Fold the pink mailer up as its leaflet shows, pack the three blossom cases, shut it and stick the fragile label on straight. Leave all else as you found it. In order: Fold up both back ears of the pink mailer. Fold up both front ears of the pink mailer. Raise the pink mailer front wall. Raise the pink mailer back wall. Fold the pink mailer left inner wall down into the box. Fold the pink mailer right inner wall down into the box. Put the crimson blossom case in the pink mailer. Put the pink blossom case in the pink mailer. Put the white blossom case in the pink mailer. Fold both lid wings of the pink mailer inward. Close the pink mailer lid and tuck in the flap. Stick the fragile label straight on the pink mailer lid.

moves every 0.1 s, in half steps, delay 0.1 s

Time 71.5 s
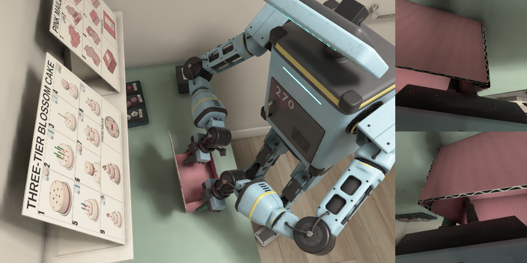C555 R482789416439579505512515402019e498737487 L496792363444582487523500403009e577725317

R499536501503504500504
R499534499503502500500
R499534499501500501500
R497534497
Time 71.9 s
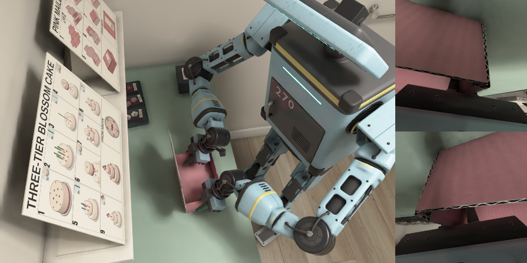C555 R483791416442581504512514402020e498738488 L496792363444582487523500403009e577725317

R497534497498498504500
hold
hold
R496530498500500508500
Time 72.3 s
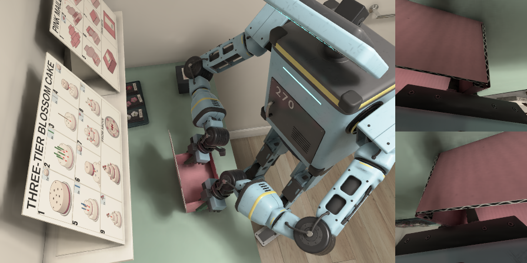C555 R483792416443582503513512402020e498738489 L496792363444582487523500403009e577725317

hold
R496528498500500508512
R496530498e503506492
R496532498
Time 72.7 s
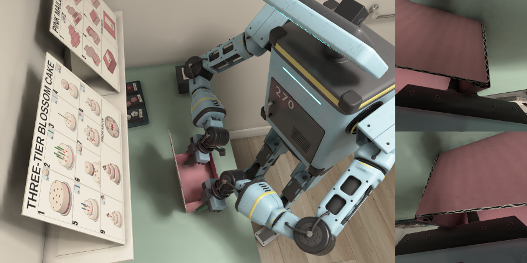C555 R483792416443582502513512402029e498738489 L496792363444582487523500403009e577725317

hold
hold
R494516497497498508540 L501506501498498504540
R496502496491494508540 L504490502498498504540
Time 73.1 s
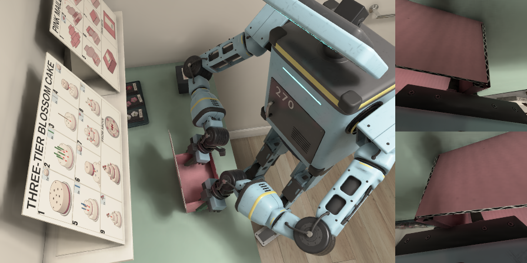C555 R483792416444583500515510402046e498737490 L496792363444582487523500403013e577725316

R495494494484490506540 L525458507500498503540e509482483
R500484494480488505540 L546426512498498504533e517468471
R524456502487490504538 L558412512499502501500e521460467
R551432510 L559420508499508499500e521462467
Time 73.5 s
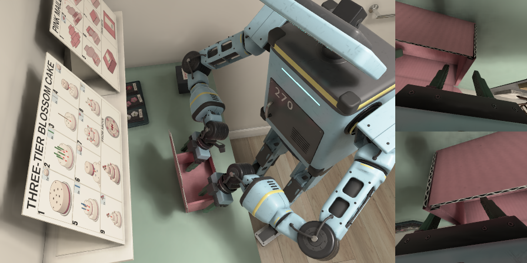C555 R484787415443581488522501402100e497735496 L505778366443581486523500403060e580720311

R557418518500498500500 L540440496499518496500e522458465
R551422529503494497500 L522466485497530491500e524456464
R524442546510484493500 L509476478496536490500
R498468565517474489500 L506480478496538490500
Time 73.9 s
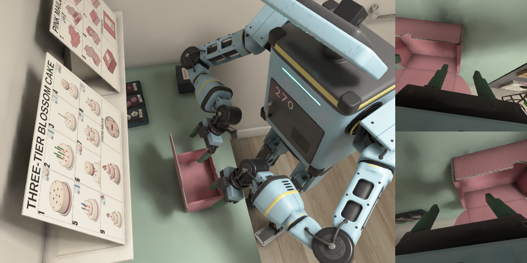C555 R494771421445582486528503404110e495730499 L511768363445583495503497400060e585710303

R482484574520470489500 L505480479495538491500
R480494576520470489500 L505482479495536491500
R479500574519470488500 L505484476496536490500
R479504574519470488500 L505482476496536490500
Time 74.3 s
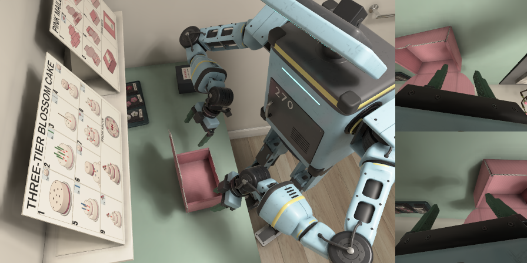C555 R490768437455588487549513414110e495718518 L511763358450586507476493403060e590701298

R476506574519470488500 L506480478495536491500
R473508574519470488500 L504480477495536491500
R470508574519470491500 L495478480496538490500e502462496
R468508571519470491500 L485476484496538490500e490464501
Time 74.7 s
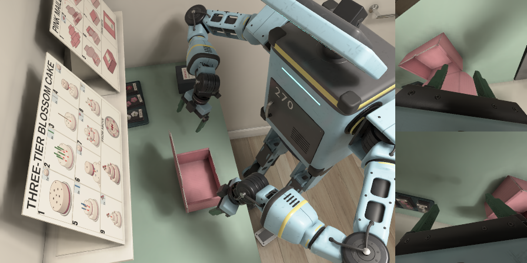C555 R485769453464593491569520430110e502706534 L512758353459590516450492414060e592693296

R464508569519470488500 L475472488495538491500
R461508569519470488500 L469472488495536491500
R459506568519468491500 L464468487495536491500
R459506568519468491500 L464470487495538491500
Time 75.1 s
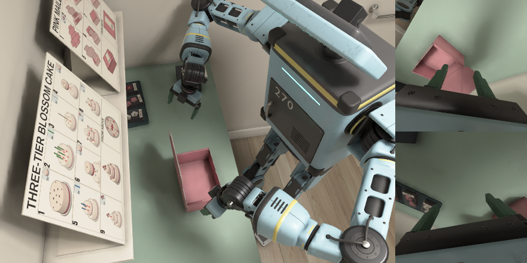C555 R476770469474596498584522451110e507698542 L505751350470593522428493431060e587688298

R459506568520470489500 L464468490495538491500
R459506568520470489500 L464470490495536491500
R459506568519468491500 L461474490495536491500
R461506569519468491500 L458480490495538491500
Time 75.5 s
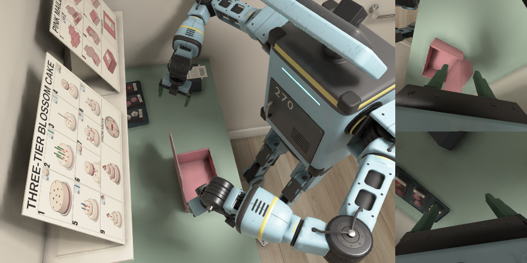C555 R469771482480598506594521472110e510695545 L498745348481595525413496451060e580686302

R459506571520470489500 L455484493495538491500
R458506569520470489500 L456488494496534493500
R458506569519468491500 L473492498497520497500
R458506569519468491500 L490498498499506499500
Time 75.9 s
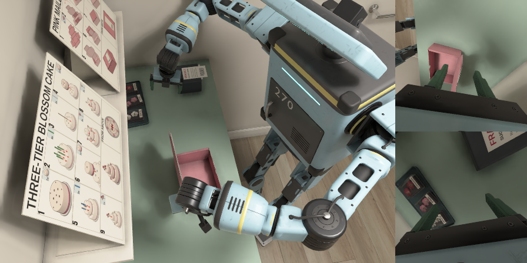C555 R459772499486598517599514500110e511694546 L489741347494596526403500476060e567685313

R458504569520468489500
R459504568520468489500 L501502499
R458504569519470491500
R459504565519472491500
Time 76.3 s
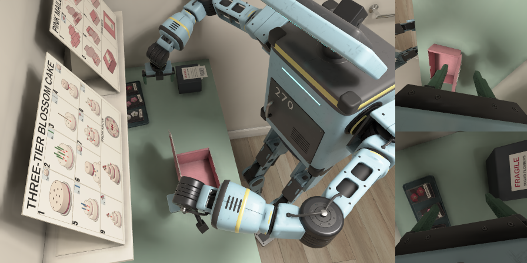C555 R451773512489596527598505521110e511694545 L489741347494597525403500476060e567685314

R476502539512482495500
R492502512 L500502500
R500500503501498501500
hold
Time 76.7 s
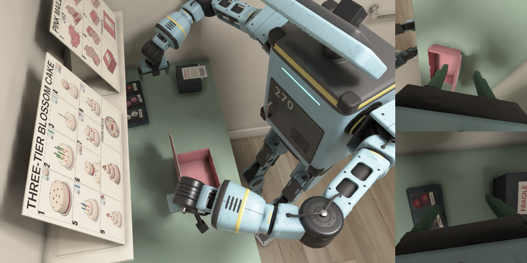C555 R447773519489594532595500532110e510695545 L489741347494597525403500476060e567685313

hold
hold
R500502500 L499500501
R501504501 L499498501
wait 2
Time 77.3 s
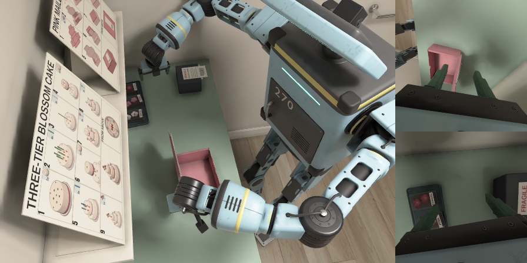C555 R447774519489594533595500532110e510695545 L489741347494597525403500476060e567685314

hold
R469520496500504500500e475510476
R438540492500506500500
R420544487500504500500
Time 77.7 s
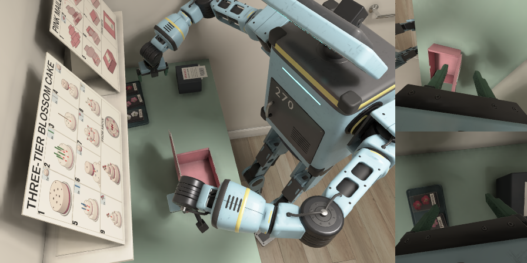C555 R440778519490594533595500530110e505698540 L489740347494597525403500476060e567685314

R424542489500504500500
R420530487
R417520487
R417514487501500501500
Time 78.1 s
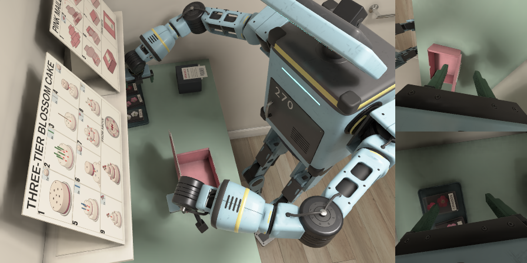C555 R426784517491594532596500528110e497704529 L489741347494597525403500476060e567685314

R425514487
R451522491
R480534496
R499530501
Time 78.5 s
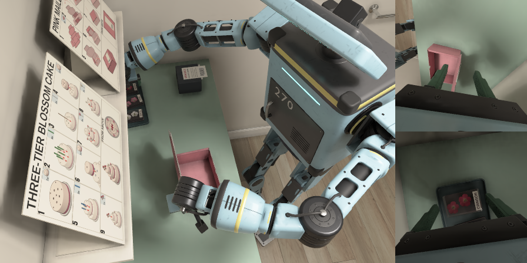C555 R413789514491594533596499527110e489711511 L489741347494597525403500476060e567685314

R501514501
hold
hold
R500500500500500500496
hold
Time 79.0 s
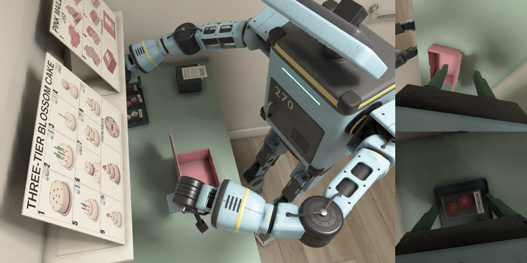C555 R413791514491594533596500528110e489713508 L489741347494597525403500476060e567685314

R500500500500500500496
R500500500500500500496
hold
R500500500500500500496
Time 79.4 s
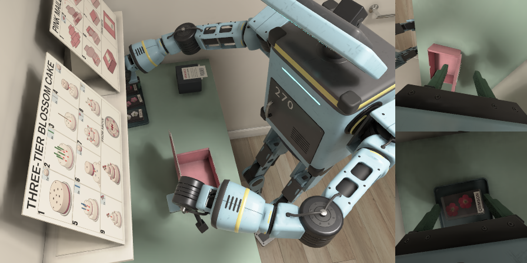C555 R413791515491594533596500528102e489713508 L489741347494597525403500476060e567685314

hold
R500500500500500500496
hold
R500500500500500500496
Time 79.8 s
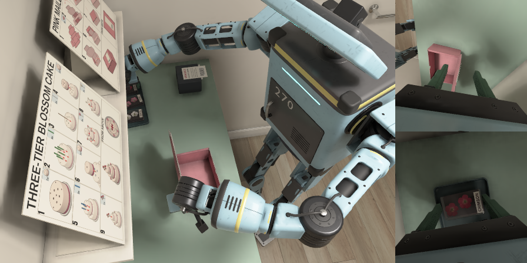C555 R413791514491594533596500528094e489713508 L489741347494597525403500476060e567685314

hold
R500500500500500500496
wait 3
R514486503500500500506
R535466506
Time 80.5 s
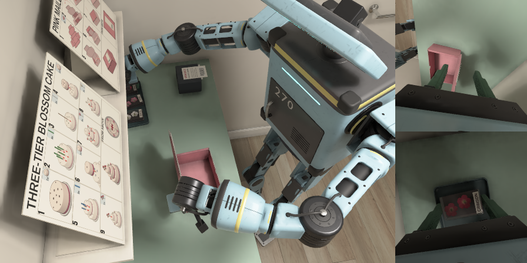C555 R413791514491594533596500528089e489713508 L489741347494597525403500476060e567685314

R555460509
R575472510
R589480507
R595470496499502499500
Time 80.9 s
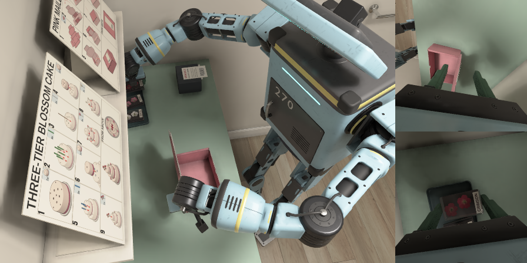C555 R423784516490594533596501528089e495706525 L489741347494597525403500476060e567685314

R595456485
R594448475499502496500
R590452465499502496500
R585462448
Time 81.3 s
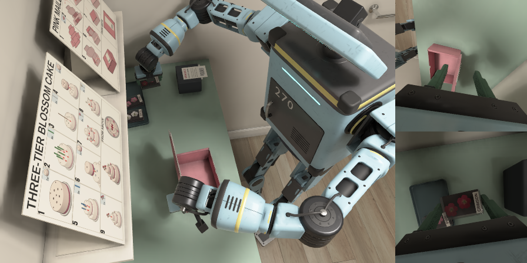C555 R443776513490594533596501527089e505698540 L489741347494597525403500476060e567685314

R580474434500502497500
R572486419
R567494410500502500500e477510475
R564500408500502500500
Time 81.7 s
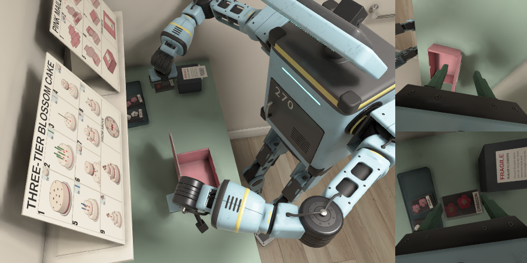C555 R460770500491594533597500526089e507696542 L489741347494597525403500476060e567685314

R561498410
R563502409500502497500
R560500409
R558500410500502497500
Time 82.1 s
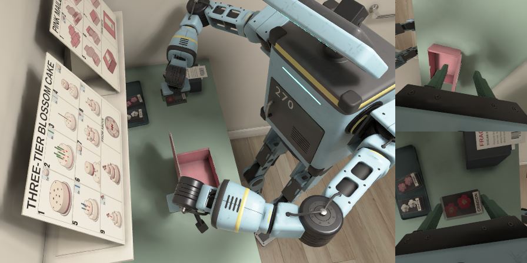C555 R474770480491594533597500525089e500701533 L489741347494597525403500476060e567685314

R557500409e459532426
R552498403500502500500e459532415
R543498400e461528405
R532498396500502500500e463508395
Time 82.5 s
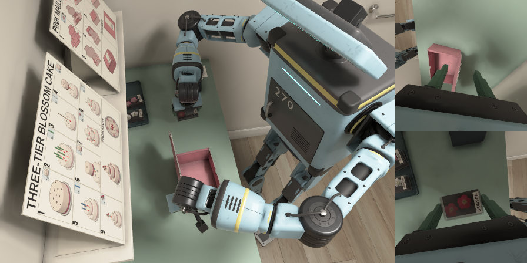C555 R487770457492594533597500523089e490710512 L489741347494597525403500476060e567685314

R526502396e462486388
R521500396500502500500e467476386
R517500394e480488387
R512498393e490486389
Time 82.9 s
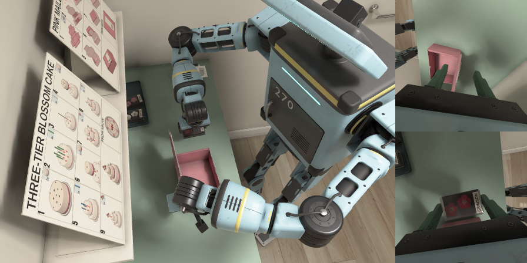C555 R492770434493594534598500522089e483707487 L489741347494597525403500476060e567685314

R510500393499502501500e498486390 L500498500
R503500391e507494393
R499502405e513502411
R499500446
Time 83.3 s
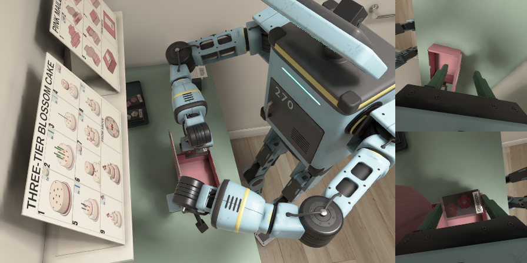C555 R494770414493594534598500521089e483706469 L489741347494597525403500476060e567685314

hold
hold
hold
hold
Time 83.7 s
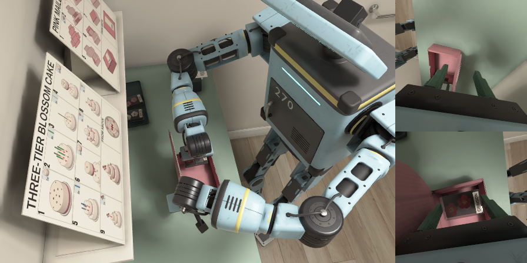C555 R493770407493594533598500521089e484706463 L489741347494597525403500476060e567685314

hold
R500498500
R499498499
hold
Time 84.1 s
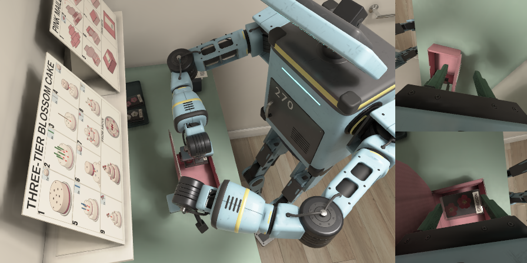C555 R493770407493594533598500521089e484706463 L489741347494597525403500476060e567685314

R500500500
hold
hold
R498526504
R497560508
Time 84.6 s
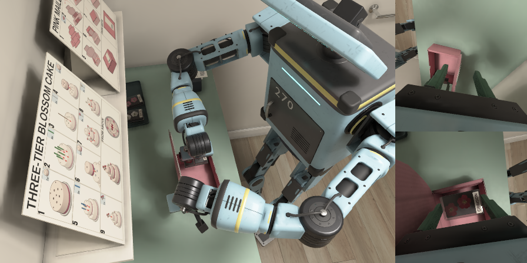C555 R493769407493594533598500521089e484706463 L489741347494597525403500476060e567685314

R497582508
R497584503
R500570500
R500550500
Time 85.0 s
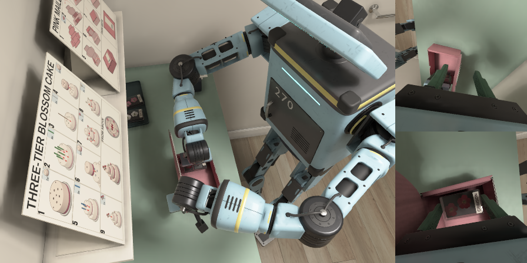C555 R493785408493594534598500521089e487714463 L489741347494597525403500476060e567685314

R500528500
hold
hold
hold
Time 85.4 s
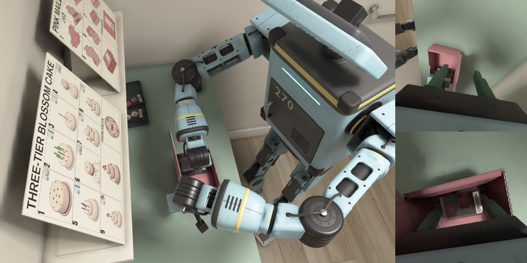C555 R493792408492594534598501521089e488717462 L489741347494597525403500476060e567685314

hold
R501502499500500497510
hold
hold
R499498501
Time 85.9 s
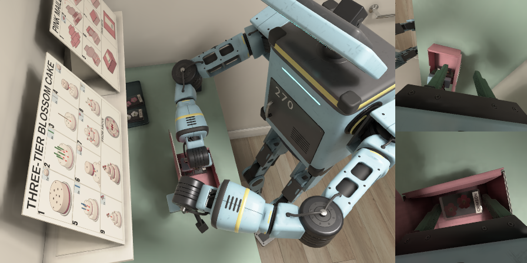C555 R493792408493594534598500521099e488717462 L489741347494597525403500476060e567685314

R499486501
R500452500e488470505
R500418500
R501404507
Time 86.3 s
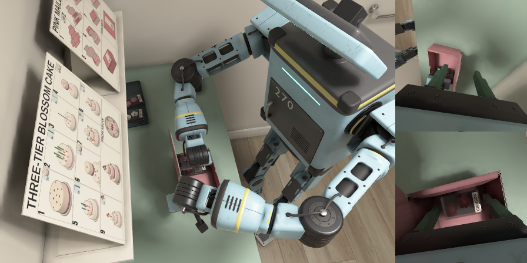C555 R493785408493594533598500521099e486712463 L489741347494597525403500476060e567685314

R505416526
R508446561
R508476591499498499500
R499492605496496498500
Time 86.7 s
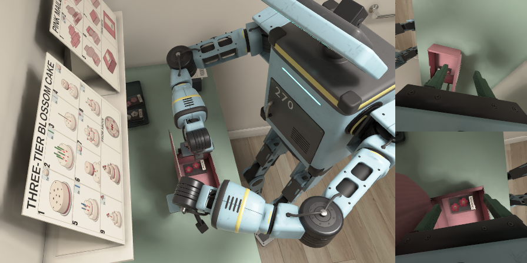C555 R494770417493594533598500521099e483706476 L489741347494597525403500476060e567685314

R486498606496496498500e499482613
R483502606496496498500e507480613
R482502604496496498500
R476502604494496497500
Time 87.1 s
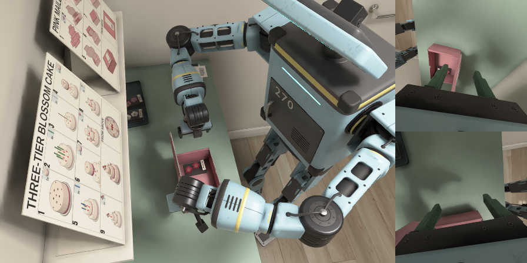C555 R492770440492595529597500525099e484702501 L489741347494597525403500476060e567685314

R468502601494496497500
R457504595496494498500
R447506590496494498500
R436508584496496498500
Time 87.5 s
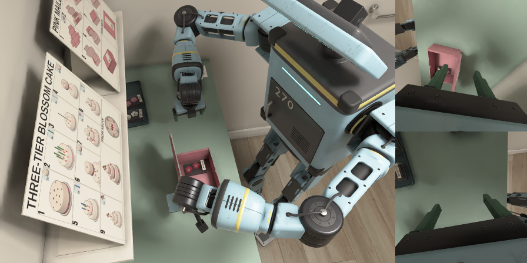C555 R484770461493597525596500529099e493698524 L489741347494597525403500476060e567685314

R429510579494496500500
R428510578494496500500
R428508578494496500500
R426508577494496500500
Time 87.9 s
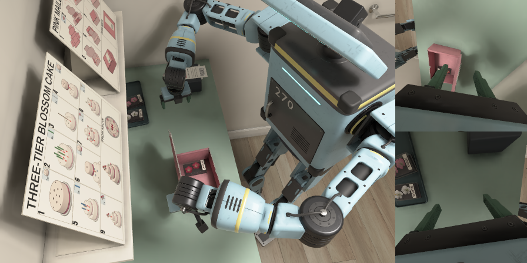C555 R471772477493597522595499531099e499696534 L489741347494597525403500476060e567685314

R426508577494494500500
R425508578496494498500
R437508567496496498500
R465504538
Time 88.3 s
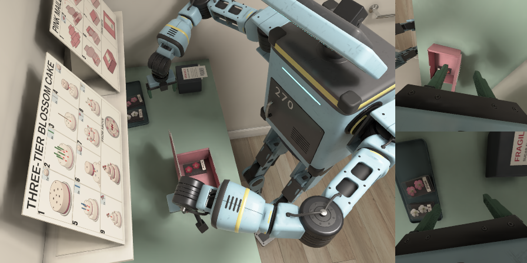C555 R454774496495598517594499535099e505694540 L489741347494597525403500476060e567685314

hold
hold
hold
R500500500
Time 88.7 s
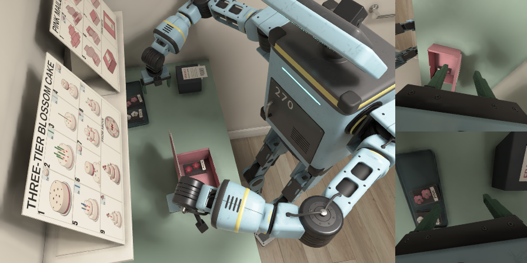C555 R451774499494599516594499535099e505694541 L489741347494597525403500476060e567685314

R497502500500500500511
R477512496500498500500e485500484
R452528490501496501500e467508465
R433538486500496503500e461518452
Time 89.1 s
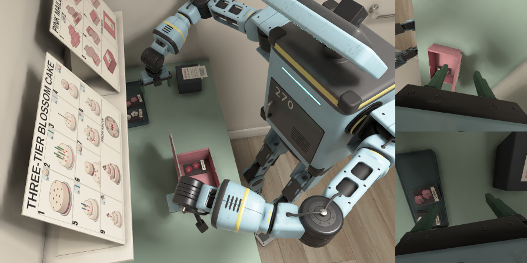C555 R448776499494599516593500536110e502694537 L489740347494597525403500476060e567685314

R430544486500496500500e461524446
R425532487499496501500e461522443
R425528487501496501500
R425520487
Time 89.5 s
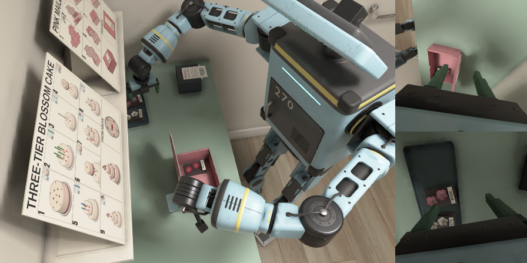C555 R432784496494599516592499539110e493700524 L489741347494597525403500476060e567686314

R431518488
R455526493
R482534498
R497526500
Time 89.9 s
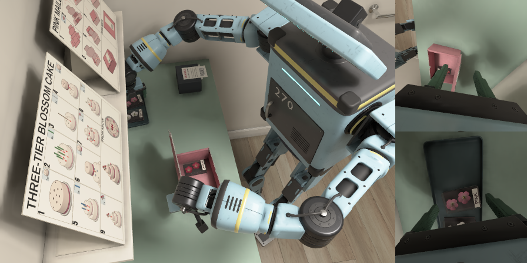C555 R420789494494598516592499539110e488705513 L489741347494597525403500476060e567685314

hold
R500502500
hold
R500500500500500500496
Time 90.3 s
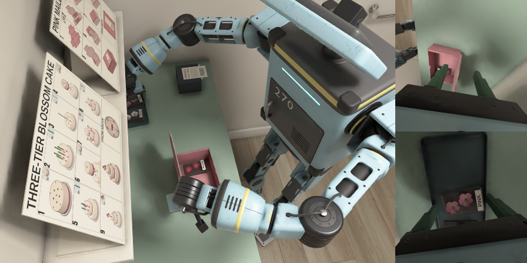C555 R420792494493598516592500539110e488706512 L489741347494597525403500476060e567685314

hold
R500500500500500500496
hold
R500500500500500500496
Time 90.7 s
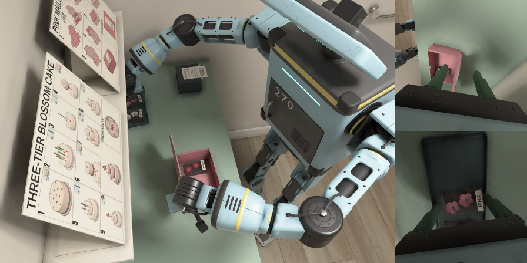C555 R420792494493598516592500539103e488706512 L489741347494597525403500476060e567685314

hold
R500500500500500500496
hold
R500500500500500500496
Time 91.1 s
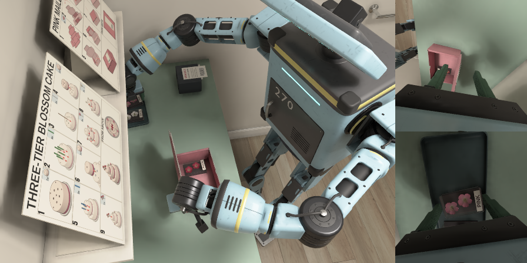C555 R420792494493598516592500540095e488706512 L489741347494597525403500476060e567685314

hold
R500500500500500500496
hold
hold
R518482502
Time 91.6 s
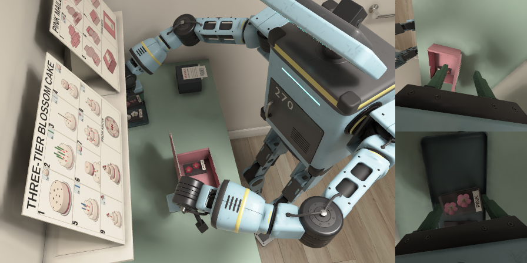C555 R420792494493598516592500540090e488706512 L489741347494597525403500476060e567685314

R544458506500500500496
R570450508
R592460505499502499500
R599460498
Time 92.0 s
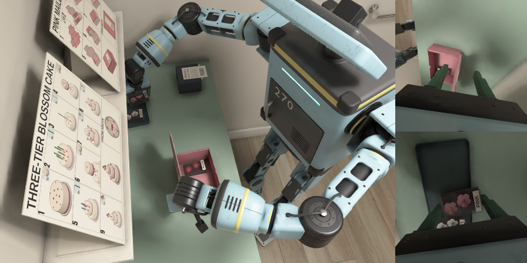C555 R434783495492598516592501539089e495699528 L489741347494597525403500476060e567685314

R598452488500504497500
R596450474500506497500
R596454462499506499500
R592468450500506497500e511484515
